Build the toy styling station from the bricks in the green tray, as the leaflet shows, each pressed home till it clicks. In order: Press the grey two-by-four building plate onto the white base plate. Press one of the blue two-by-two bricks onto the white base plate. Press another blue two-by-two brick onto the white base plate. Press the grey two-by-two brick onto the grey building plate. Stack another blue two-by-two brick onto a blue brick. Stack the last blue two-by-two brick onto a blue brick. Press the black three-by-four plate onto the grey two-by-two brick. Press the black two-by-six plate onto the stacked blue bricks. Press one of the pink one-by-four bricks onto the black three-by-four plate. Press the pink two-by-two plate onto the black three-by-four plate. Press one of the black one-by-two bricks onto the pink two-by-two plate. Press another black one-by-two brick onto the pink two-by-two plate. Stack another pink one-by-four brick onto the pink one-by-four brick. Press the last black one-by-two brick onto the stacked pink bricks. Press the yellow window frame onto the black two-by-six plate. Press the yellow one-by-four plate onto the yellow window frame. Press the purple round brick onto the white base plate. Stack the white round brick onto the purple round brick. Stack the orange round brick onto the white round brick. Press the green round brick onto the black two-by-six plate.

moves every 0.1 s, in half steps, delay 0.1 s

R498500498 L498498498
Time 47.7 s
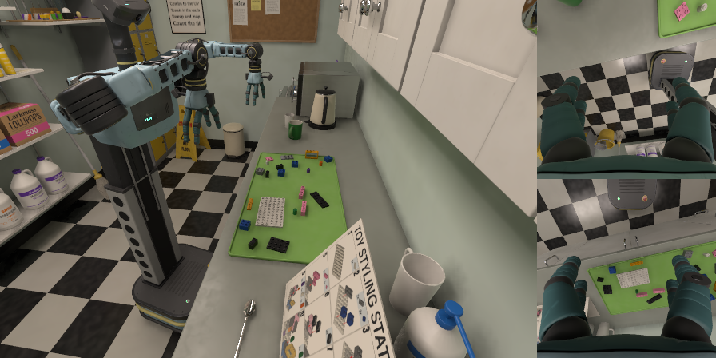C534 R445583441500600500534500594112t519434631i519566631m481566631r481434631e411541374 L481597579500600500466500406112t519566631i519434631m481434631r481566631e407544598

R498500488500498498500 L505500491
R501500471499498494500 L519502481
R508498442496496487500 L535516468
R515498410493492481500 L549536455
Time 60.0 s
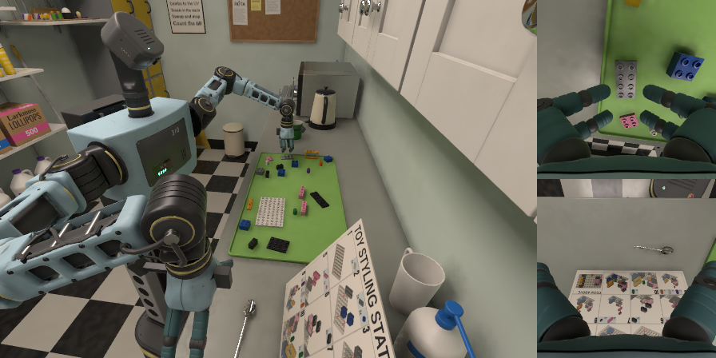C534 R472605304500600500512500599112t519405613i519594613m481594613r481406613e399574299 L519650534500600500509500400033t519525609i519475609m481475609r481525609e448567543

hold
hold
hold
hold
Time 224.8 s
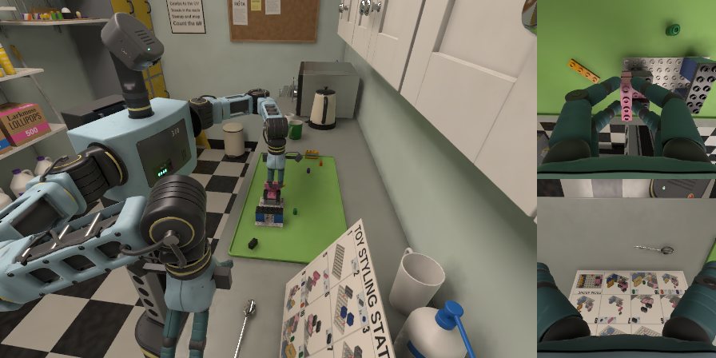C534 R472605304500600500512500599112t519405613i519594613m481594613r481406613e399574299 L505638448500600502488502401009t519512631i519486631m481488631r481513630e487583521

L496506502
L498506502
L498506502
L498508502
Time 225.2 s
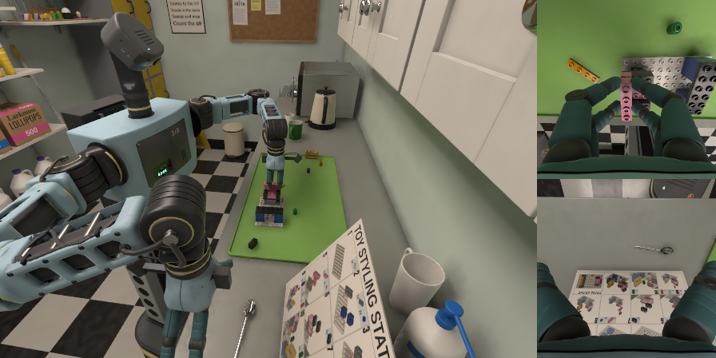C534 R472605304500600500512500599112t519405613i519594613m481594613r481406613e399574299 L504639448501600502488502401009t519511631i519486631m481488631r481513630e486583522

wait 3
L498510502t500479489
hold
L498510502
hold
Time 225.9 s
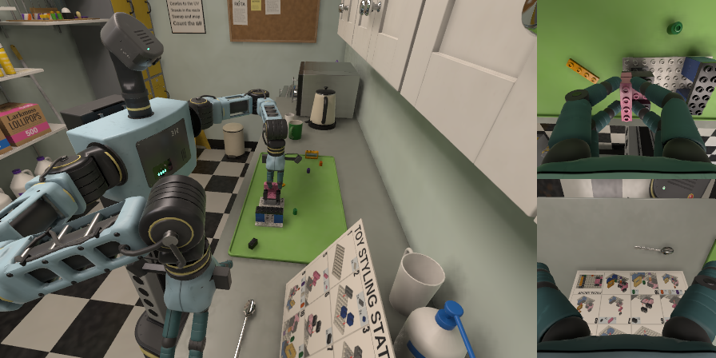C534 R472605304500600500512500599112t519405613i519594613m481594613r481406613e399574299 L504639448501600502488502401009t519511631i519486631m481488631r481513630e486584522

hold
L498510502
hold
L498510502
hold
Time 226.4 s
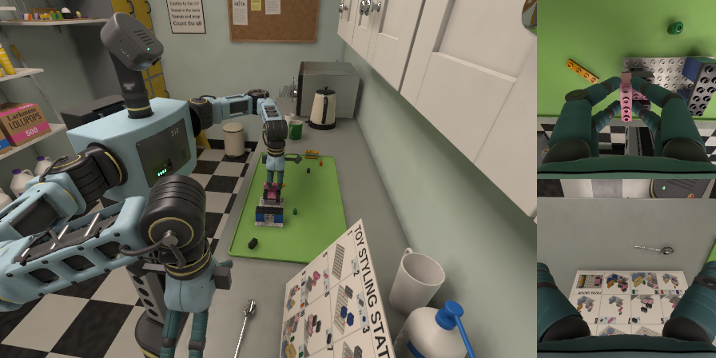C534 R472605304500600500512500599112t519405613i519594613m481594613r481406613e399574299 L504640448501600502488502401009t519511631i519486631m481488631r481513630e486584522

hold
L498510502502500500500
L498510502504500498500
hold
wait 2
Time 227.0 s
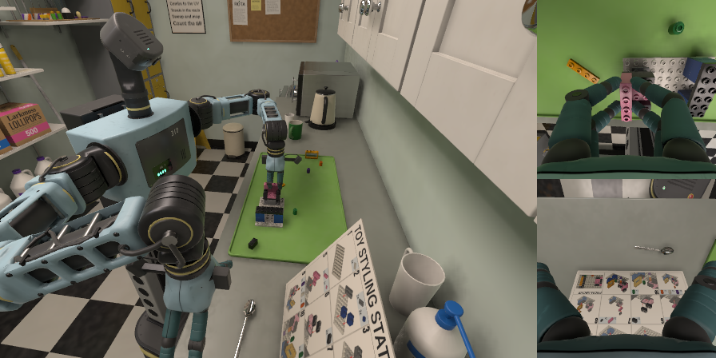C534 R472605304500600500512500599112t519405613i519594613m481594613r481406613e399574299 L504640448501600504488504401009t519511631i519486631m481487631r481513630e487584521

L498506502t500489495i500518491m500517492r500484493
L498502502t500499500i500499500m500499500r500500501
L498500502t500502500i500498500m500498500r500502500
L498498502t500504500i500496500m500496500r500504500
Lt500509500i500494500m500493500r500508500
L498492502t500509500i500493500m500492500r500509500
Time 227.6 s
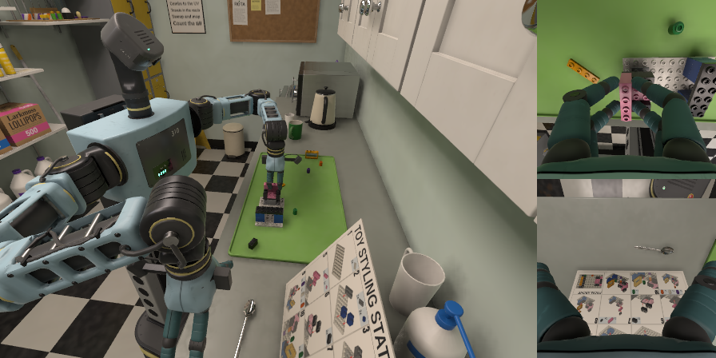C534 R472605304500600500512500599112t519405613i519594613m481594613r481406613e399574299 L504639448501600504488504401016t519515631i519483631m481484631r481516630e487584521

L498472502t500506500i500496499m500495500r500505500
L494450494500496502500t500502500m500498500r500502500
L484446457500476504500
L469456412498452508500e555484423
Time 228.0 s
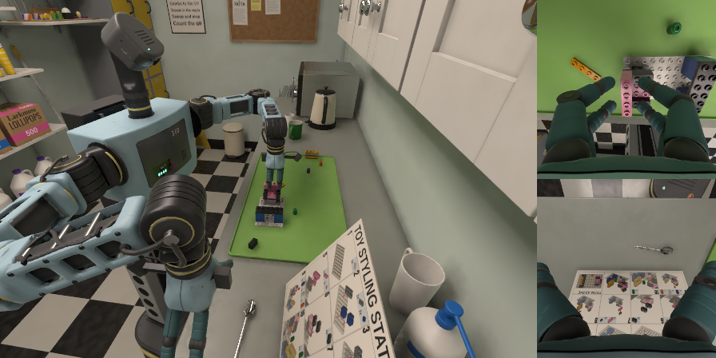C534 R472605304500600500512500599112t519405613i519594613m481594613r481406613e399574299 L504636448501600504488504401028t519522631i519478631m481478631r481522631e487583521

L455474371497432510500e571490388
L449488351495420512500e566494372
L445500343493414512500e554502365
L443506340491412512500e540508364
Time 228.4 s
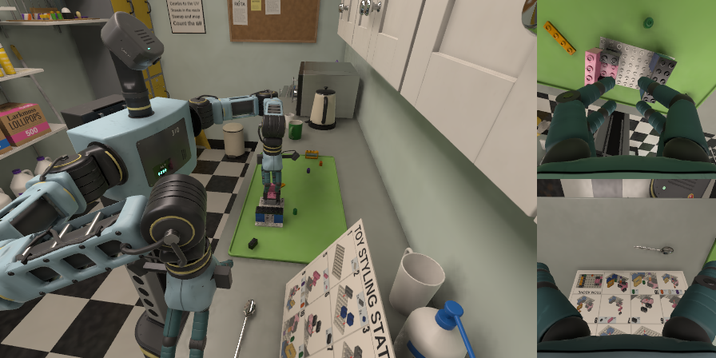C534 R472605304500600500512500599112t519405613i519594613m481594613r481406613e399574299 L497630426494600502527503404028t519522631i519478630m481478631r481522631e499581499

L441516342487414509500e528508371
L443526346487416509500e515518377
L448544363488424507500e506524394
Re502496500 L457556385488436505500
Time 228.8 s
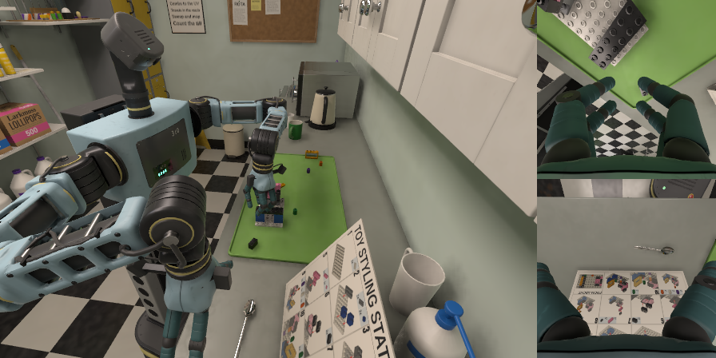C534 R472605304500600500512500599112t519405613i519594613m481594613r481406613e399574299 L489632403490599494565502424028t519522631i519478630m481478631r481522631e503582482

L471562422490456501500
L483554457492474500500
L493538486
L498518498496496500500
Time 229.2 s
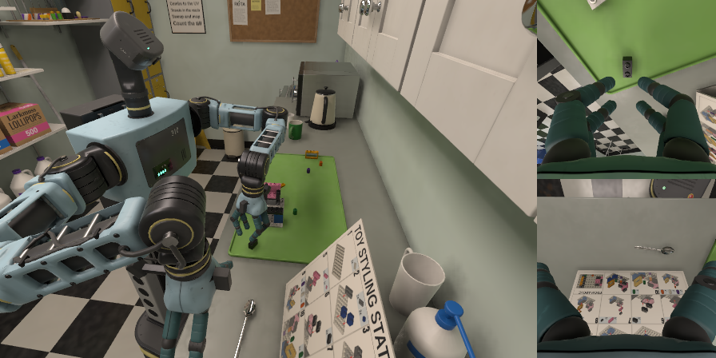C534 R472605304500600500512500599112t519405613i519594613m481594613r481406613e399574299 L483642386491599487585501448028t519522631i519478630m481478631r481522631e502587469

L500506502
hold
hold
hold
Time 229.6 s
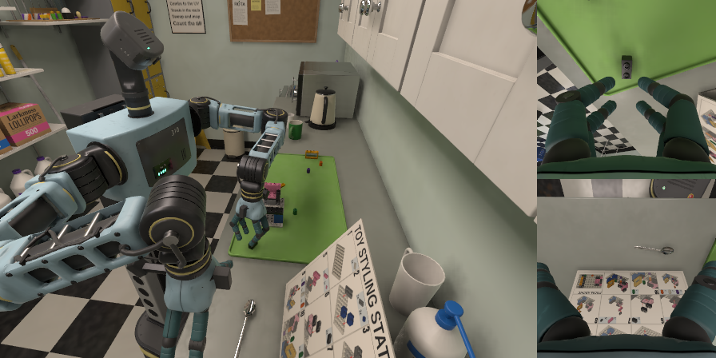C534 R472605304500600500512500599112t519405613i519594613m481594613r481406613e399574299 L483644386491599485586500449028t519522631i519478630m481478631r481522631e502587469

hold
hold
L500498504
hold
hold
L500500504
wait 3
L498508502
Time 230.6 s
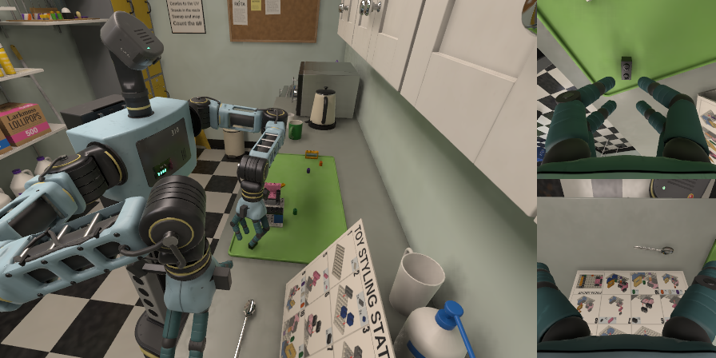C534 R472605304500600500512500599112t519405613i519594613m481594613r481406613e399574299 L483644386491599485586500449028t519522631i519478630m481478631r481522631e502587470

L496516502500502500500
L496530502
L498538502
L498538504
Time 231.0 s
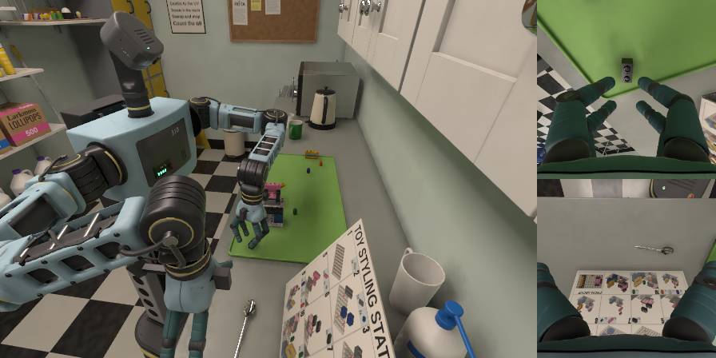C534 R472605304500600500512500599112t519405613i519594613m481594613r481406613e399574299 L483647386491599485585500448028t519522631i519478630m481478631r481522631e502588469

L498532504
L500518504
hold
L498502502
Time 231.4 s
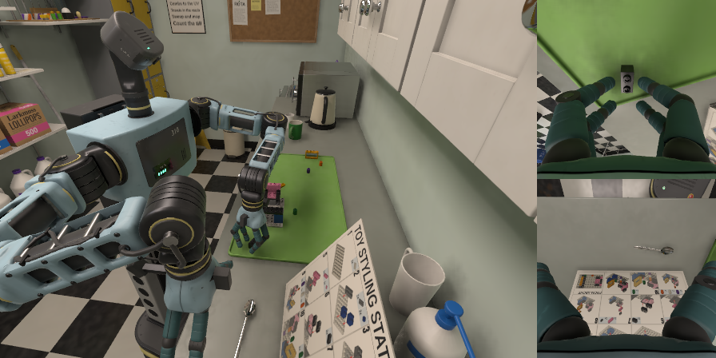C534 R472605304500600500512500599112t519405613i519594613m481594613r481406613e399574299 L483652386491599485585500448028t519522631i519478630m481478631r481522631e502591469

L498500502
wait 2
Lt500495500i500504500m500505500r500496500
hold
Lm500505500
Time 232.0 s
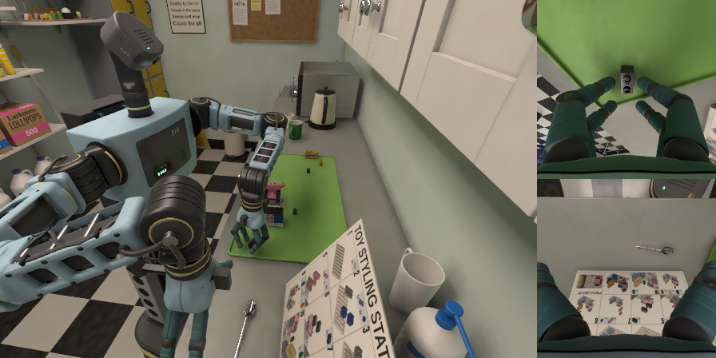C534 R472605304500600500512500599112t519405613i519594613m481594613r481406613e399574299 L483653386491599485585500448024t519520631i519479630m481480631r481520631e502591469

Lt500495500i500504500m500505500r500496500
Lt500496500m500505500r500496500
Lt500496500i500503500m500505500
Lt500495500i500504500m500505500r500496500
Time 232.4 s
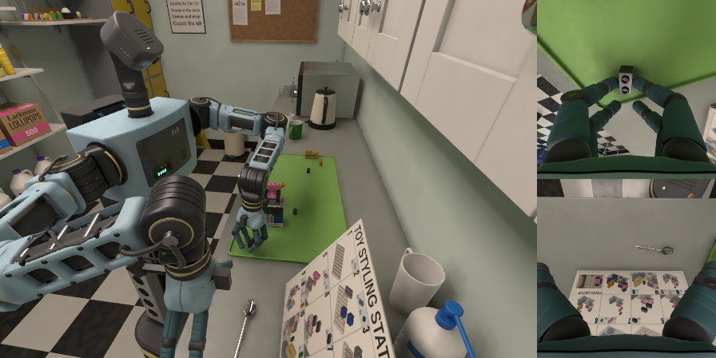C534 R472605304500600500512500599112t519405613i519594613m481594613r481406613e399574299 L483653386491599485585500448015t519514631i519483631m481486631r481515631e502591469

Lt500501500i500501500m500505500r500496500
Lt500501500i500499500m500505500
Lm500505500r500496500
Lm500505500r500496501
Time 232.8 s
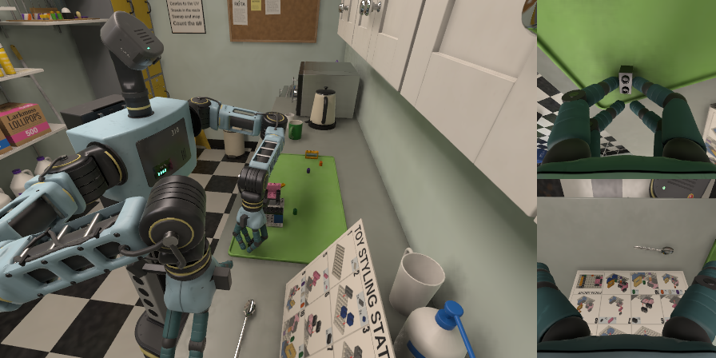C534 R472605304500600500512500599112t519405613i519594613m481594613r481406613e399574299 L483653386491599485585500448015t519515631i519483631m481492631r481512631e502591469

Lm500504500
Lr500496500
Lr500495500
Lt500492497i500511496m500511494r500488494
Lt500495500i500504501m500502500r500496500
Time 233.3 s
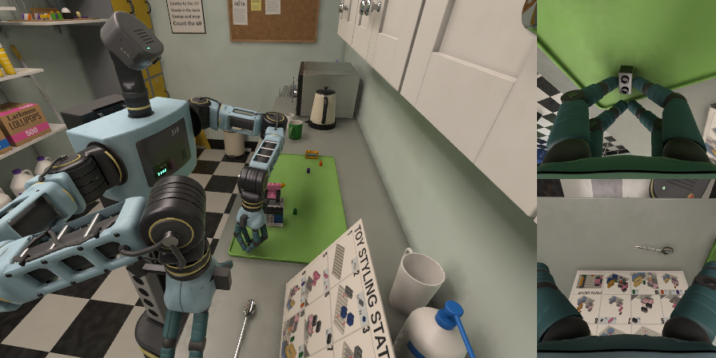C534 R472605304500600500512500599112t519405613i519594613m481594613r481406613e399574299 L483653386491599485585500448016t519514631i519483631m481494632r481508632e502591469

Lt500499500i500501500m500503499r500497499
Lt500492497i500512495m500515493r500485493
Lt500484492i500525487m500526484r500474484
Lt500480489i500530483m500531479r500469479
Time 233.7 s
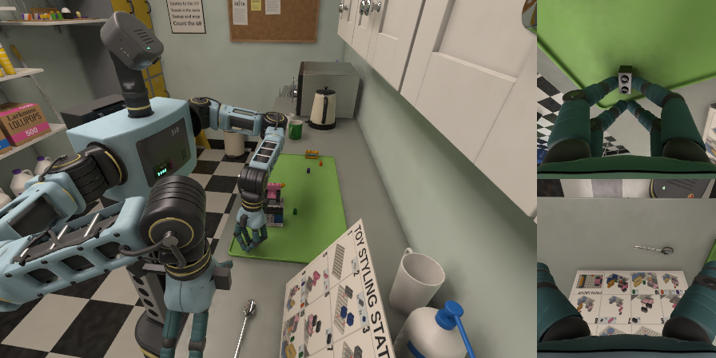C534 R472605304500600500512500599112t519405613i519594613m481594613r481406613e399574299 L483653386491599485585500448011t519512631i519485631m481495631r481506631e502591469

L500490504t500481490
L500476504500502500500t500481490i500529484m500530479r500469479
L501452512500506500500
L503426524500512500500
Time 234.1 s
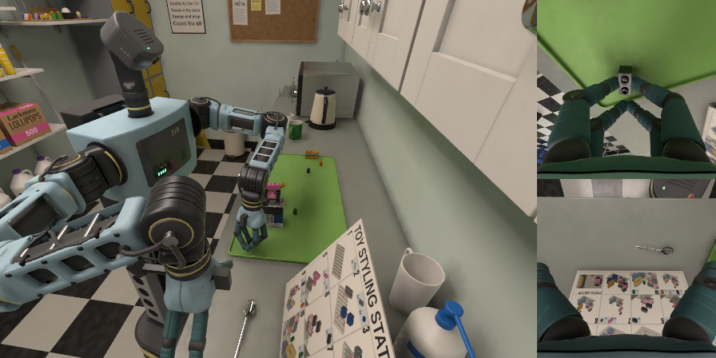C534 R472605304500600500512500599112t519405613i519594613m481594613r481406613e399574299 L483651386491599486585500448009t519511630i519485630m481496631r481506631e502590470

L509408549500524500500
L517404581500540500500
L525414612500556500500
L530430634500566500500
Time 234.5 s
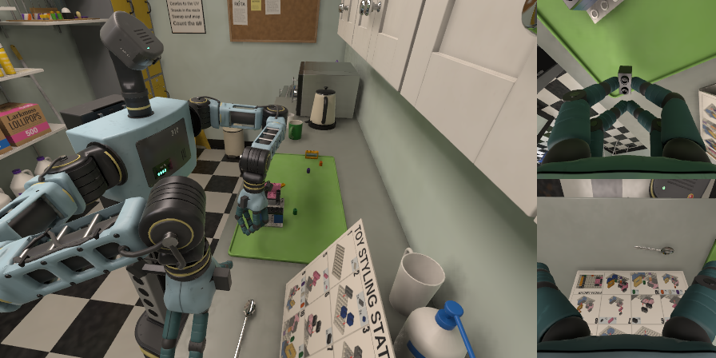C534 R472605304500600500512500599112t519405613i519594613m481594613r481406613e399574299 L485636395489598486576499435009t519511630i519485630m481496631r481506631e503583481

L531448646502572502500
L533464650502576502500
L533476652502578502500
L533484654502580500500
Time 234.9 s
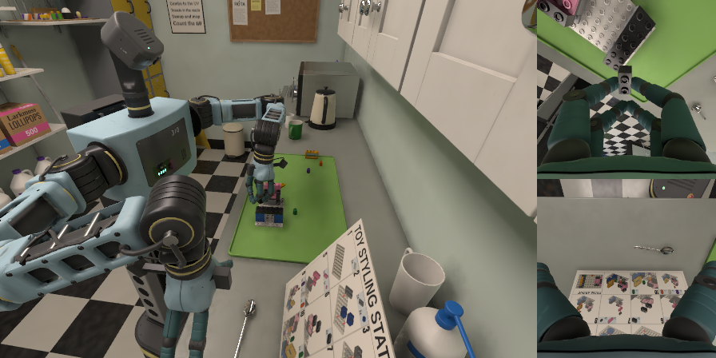C534 R472605304500600500512500599112t519405613i519594613m481594613r481406613e399574299 L490628416485598491548499413009t519511630i519485630m481496631r481506631e500581497

L529494648502576500500
L526502636504568500500
L520516605504554500500t500485492
L514528567504534500500
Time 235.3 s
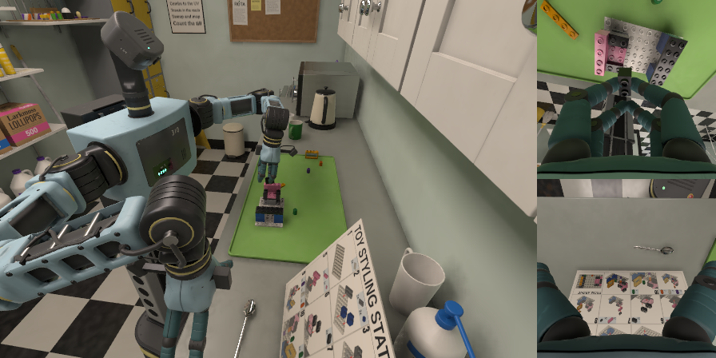C534 R472605304500600500512500599112t519405613i519594613m481594613r481406613e399574299 L495626440483598497507499400004t519508629i519488629m481496631r481506631e491582516

L506530534502518500500
hold
hold
hold
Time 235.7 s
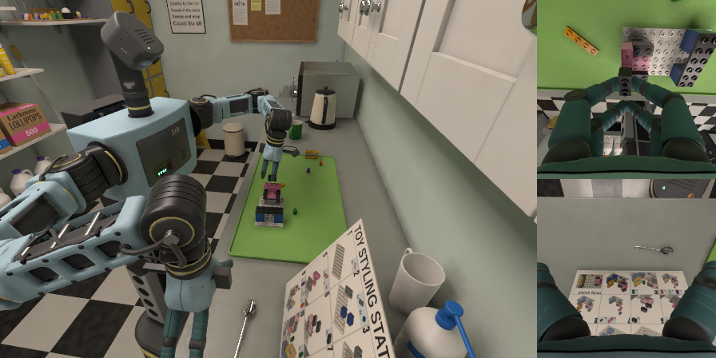C534 R472605304500600500512500599112t519405613i519594613m481594613r481406613e399574299 L497631449482598501491500400007t519510629i519487630m481496631r481506631e486583522

L498500502
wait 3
L498500500
hold
hold
L498500500
hold
Li500530483
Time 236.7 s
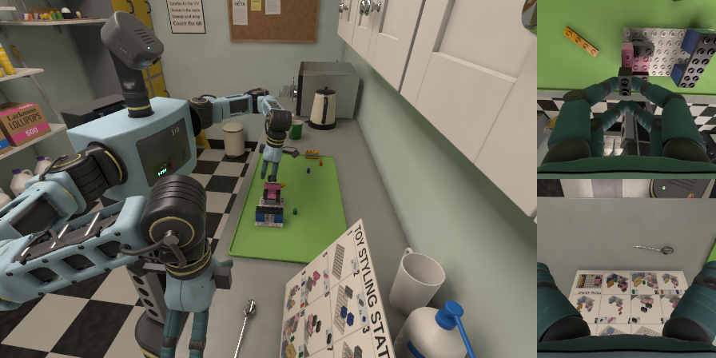C534 R472605304500600500512500599112t519405613i519594613m481594613r481406613e399574299 L497631449483598501491500400009t519511630i519486630m481496631r481506631e486583522

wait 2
L500500500502502502500
L502502498504502502500
L504504498506502504500
L504506498506502504500
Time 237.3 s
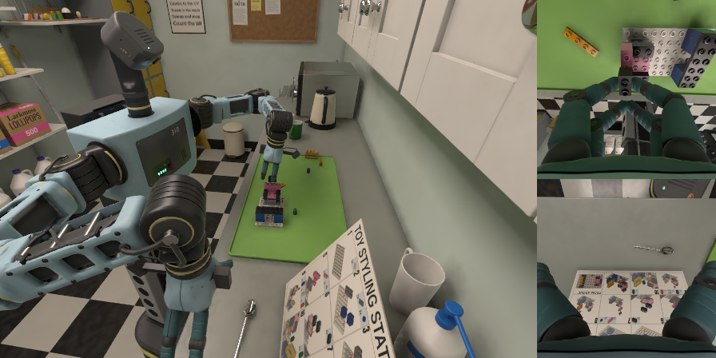C534 R472605304500600500512500599112t519405613i519594613m481594613r481406613e399574299 L497631449482598503490501400009t519511630i519486630m481496631r481506631e487583521

L502506498
L498506500
L496506502
L494506502
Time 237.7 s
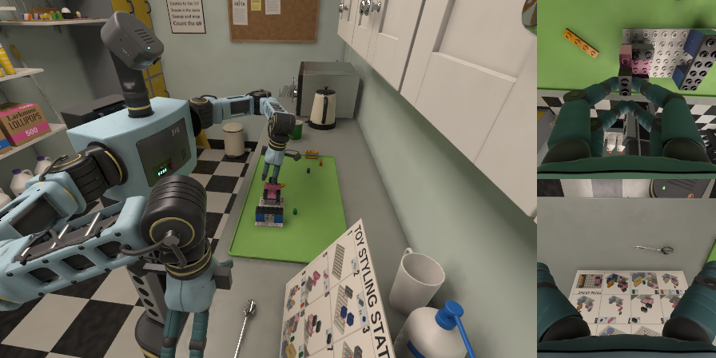C534 R472605304500600500512500599112t519405613i519594613m481594613r481406613e399574299 L498632448480598505490503401009t519511630i519486630m481496631r481506631e489584519

L496506502
L498506500
L498506502
L498506502
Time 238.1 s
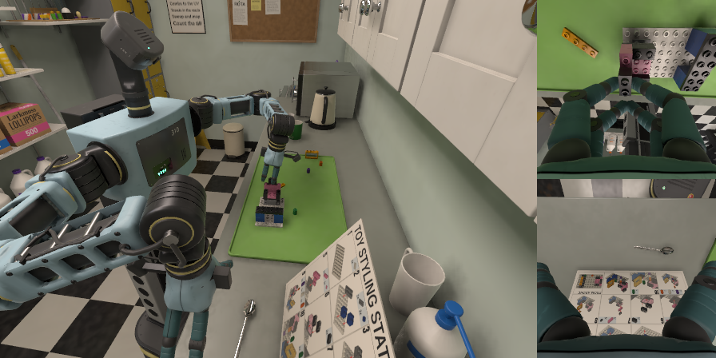C534 R472605304500600500512500599112t519405613i519594613m481594613r481406613e399574299 L498633448480598505490503401009t519511630i519486630m481496631r481506631e488584519

L498506502
hold
Lt500483492i500530482
hold
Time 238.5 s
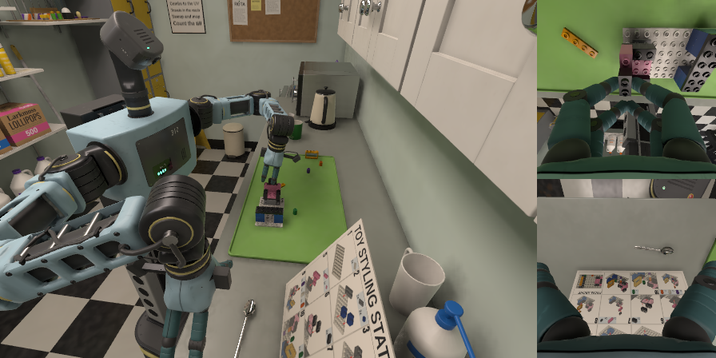C534 R472605304500600500512500599112t519405613i519594613m481594613r481406613e399574299 L498634448480598505490503401009t519511630i519486630m481496631r481506631e488584519

hold
L498504500
L498506500
L498508500
hold
